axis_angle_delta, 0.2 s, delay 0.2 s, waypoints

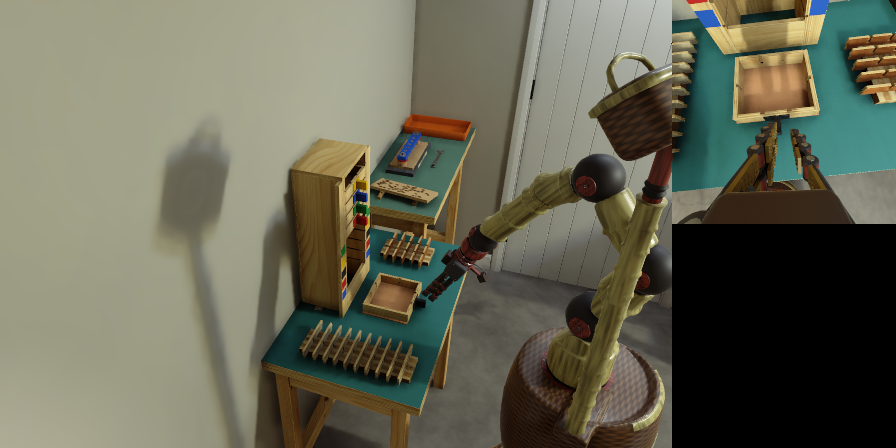R 502 -40 72, 47 13 -87, 22 -97 -2, 21. Base. Camera -131 1192 1268, 53 -64 -56, -78 -62 -3

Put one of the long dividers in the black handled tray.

position: 3.0 -4.3 -0.1; rotation: 0.15 0.34 -0.93 17.1; gripper: 1.9
base: 0.0 0.0 0.0
